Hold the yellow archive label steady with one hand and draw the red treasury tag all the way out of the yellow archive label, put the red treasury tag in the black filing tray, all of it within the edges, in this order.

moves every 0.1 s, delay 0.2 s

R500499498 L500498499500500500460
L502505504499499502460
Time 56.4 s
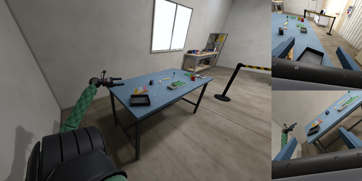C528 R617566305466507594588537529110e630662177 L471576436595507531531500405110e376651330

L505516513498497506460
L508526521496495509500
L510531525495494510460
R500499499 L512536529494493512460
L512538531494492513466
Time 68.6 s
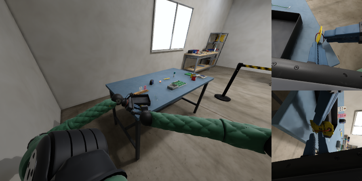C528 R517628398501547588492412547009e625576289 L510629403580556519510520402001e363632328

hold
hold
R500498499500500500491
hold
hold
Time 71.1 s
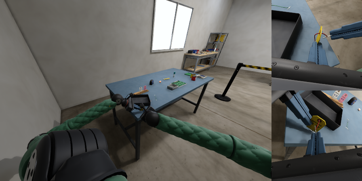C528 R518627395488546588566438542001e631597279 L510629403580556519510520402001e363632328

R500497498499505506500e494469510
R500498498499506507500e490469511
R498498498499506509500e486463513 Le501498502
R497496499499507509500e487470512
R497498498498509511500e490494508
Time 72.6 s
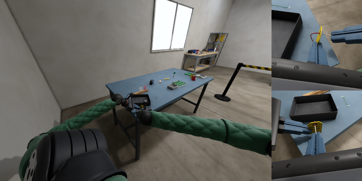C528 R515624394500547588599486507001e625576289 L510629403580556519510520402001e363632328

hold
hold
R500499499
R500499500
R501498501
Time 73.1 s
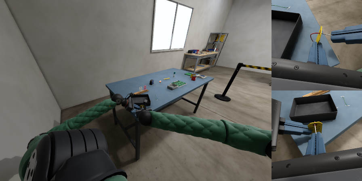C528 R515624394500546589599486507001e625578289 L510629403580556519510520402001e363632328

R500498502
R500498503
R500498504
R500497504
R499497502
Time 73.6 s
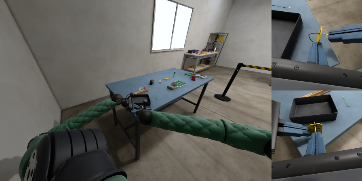C528 R515624396500546589599486507001e625578289 L510629403580556519510520402001e363632328

R499498500
hold
hold
hold
R500498499500500500510
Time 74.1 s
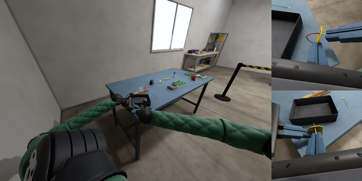C528 R515624397500546589599486507001e624578289 L510629403580556519510520402001e363632328

R500498499500500500508
hold
hold
hold
hold
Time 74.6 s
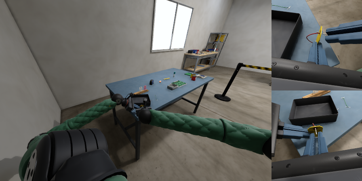C528 R515624397500546589599486507008e624578289 L510629403580556519510520402001e363632328

R500498498
R500497495
R500496493498500501500e501496500
R500494494495500504500e501494500
R500492497493500506500
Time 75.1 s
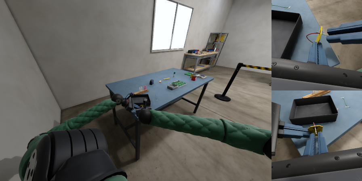C528 R515623396500547588599486507008e624577289 L510629403580556519510520402001e363632328

R499491500489500509500
R499491502487499511500
R499490502486499512500e501494500
R499490502485500512500e500493501
R499489503485500512500e497494503
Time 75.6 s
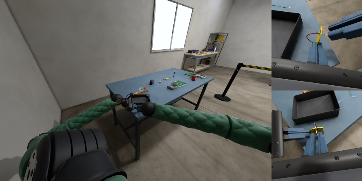C528 R515620396491561579600503509008e626575288 L510629403580556519510520402001e363632328

R499491503485500512500e498497502
R499491502486499512500
R499491502488499511500
R500493501491500508500
R499495500494500505500
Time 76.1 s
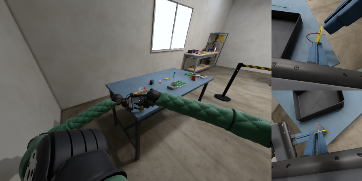C528 R514616398475577560596527505008e627571288 L510629403580556519510520402001e363632328

hold
hold
R500498500500500501506
R499499507497500504500
R498501514494499507500
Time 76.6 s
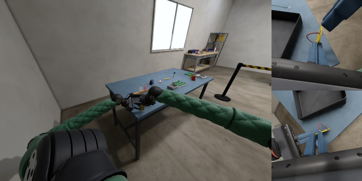C528 R514615399470579554594533503008e627573288 L510629402580556519510520402001e363632328

R497504518493499509500
R497507518493499510500
R498509514495499507500
R498511508497500504500
R498511502499500502500
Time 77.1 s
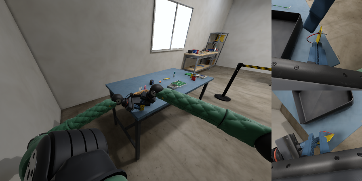C528 R513617407458579544589547500014e622579290 L510629402580556519510520402001e363632328

R500509499
R501506498
R500503499
hold
hold
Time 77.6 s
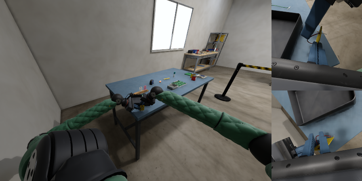C528 R513623409456579543587549499014e620584291 L510629402580556519510520402001e363632328

hold
R500498498500500500486
hold
hold
hold
hold
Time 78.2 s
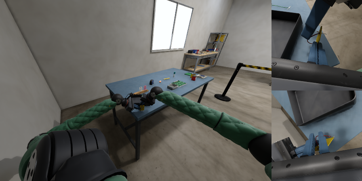C528 R512623409456579543587549499001e620584291 L510629402580556519510520402001e363632328

hold
hold
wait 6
R500498499500500500513
hold
hold
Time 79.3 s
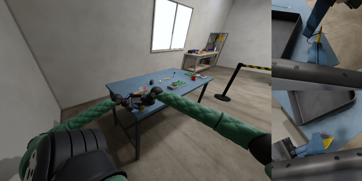C528 R512623409456579543587549499000e620584291 L510629402580556519510520402001e363632328

hold
hold
hold
hold
R499500498498497498500
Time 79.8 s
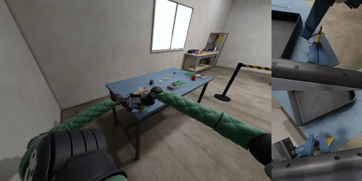C528 R512623409456579543587549499013e620584291 L510629402580556519510520402001e363632328

R497501497495494496500
R495502496493492495500
R495502496493492495500
R496501497495493496500
R498500498496495497500
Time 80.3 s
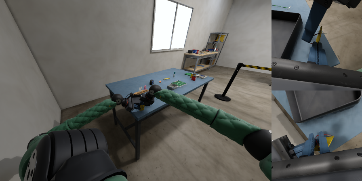C528 R511624408457584534590544503013e617582293 L510629402580556519510520402001e363632328

R499499498
hold
hold
hold
R500498499500500499487
hold
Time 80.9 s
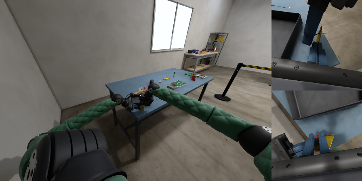C528 R510625408459587526591541507013e614580296 L510629402580556519510520402001e363632328

hold
hold
hold
hold
hold
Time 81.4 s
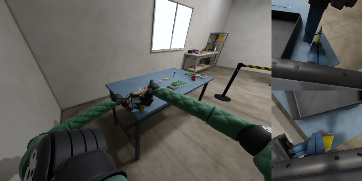C528 R510625408460588525591540507000e613580296 L510629402580556519510520402001e363632328

hold
hold
hold
hold
hold
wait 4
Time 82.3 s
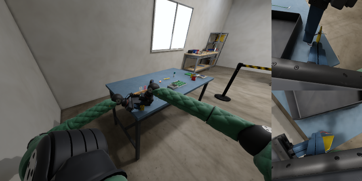C528 R510625408460588525591540507000e613580296 L510629402580556519510520402001e363632328

hold
hold
hold
hold
hold
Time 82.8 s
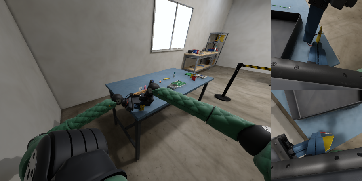C528 R510625408460588525591540507000e613580296 L510629402580556519510520402001e363632328

hold
hold
hold
hold
hold
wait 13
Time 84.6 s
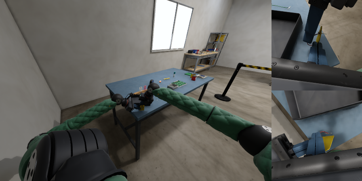C528 R510625408460588525591540507000e613580296 L510629402580556519510520402001e363632328

hold
hold
hold
hold
hold
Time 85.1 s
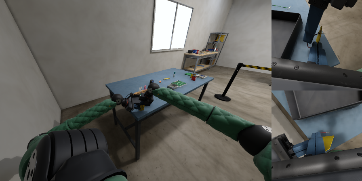C528 R510625408460588525591540507000e613580296 L510629402580556519510520402001e363632328

hold
hold
hold
hold
hold
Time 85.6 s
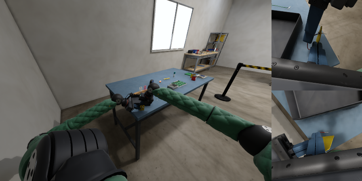C528 R510625408460588525591540507000e613580296 L510629402580556519510520402001e363632328

hold
hold
hold
hold
hold
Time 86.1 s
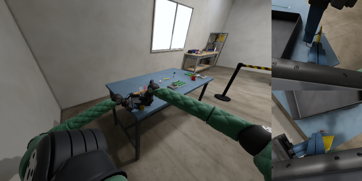C528 R510625408460588525591540507000e613580296 L510629402580556519510520402001e363632328

hold
hold
hold
hold
hold
hold
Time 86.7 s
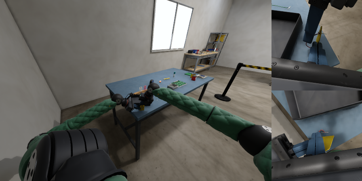C528 R510625408460588525591540507000e613580296 L510629402580556519510520402001e363632328

hold
hold
hold
hold
hold
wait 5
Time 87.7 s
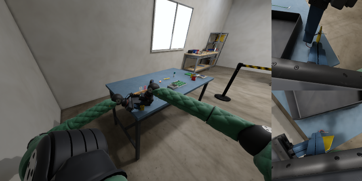C528 R510625408460588525591540507000e613580296 L510629402580556519510520402001e363632328

hold
hold
hold
hold
hold
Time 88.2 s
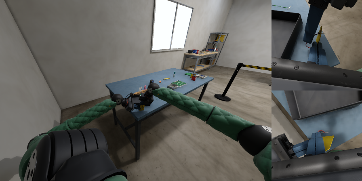C528 R510625408460588525591540507000e613580296 L510629402580556519510520402001e363632328

R500497502
R500496506
R500496509
R500495510
R501492510501500500500
R502489509503500498500
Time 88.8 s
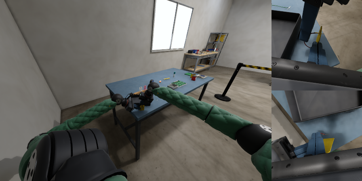C528 R510624411460588525591540507000e611579297 L510629402580556519510520402001e363632328

R508481507506500495500
R513473505509499493500
R517467504511499491500
R517467502511499491500
R513473502509499492500
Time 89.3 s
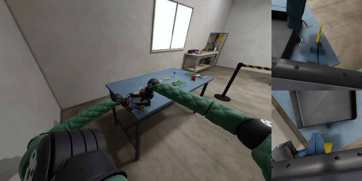C528 R513618415464588530593535509000e611573298 L510629402580556519510520402001e363632328

R508483501506500495500
R503491500503500498500
hold
R500498498
hold
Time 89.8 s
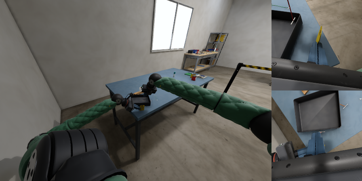C528 R519606417474586544597521515000e616562297 L510629402580556519510520402001e363632328

hold
hold
hold
hold
hold
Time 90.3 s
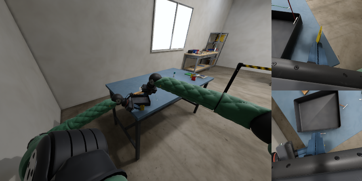C528 R519606417474586544597521515000e616562296 L510629402580556519510520402001e363632328

hold
hold
hold
hold
hold
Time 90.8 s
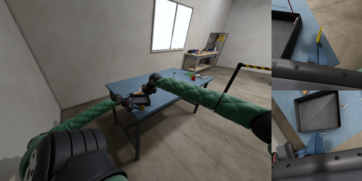C528 R519606417474586544597521515000e616562296 L510629402580556519510520402001e363632328

hold
hold
hold
hold
hold
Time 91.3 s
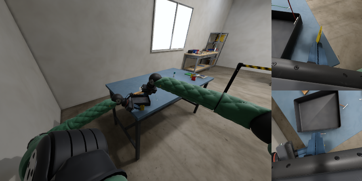C528 R519606417474586544597521515000e616562296 L510629402580556519510520402001e363632328

hold
hold
hold
hold
hold
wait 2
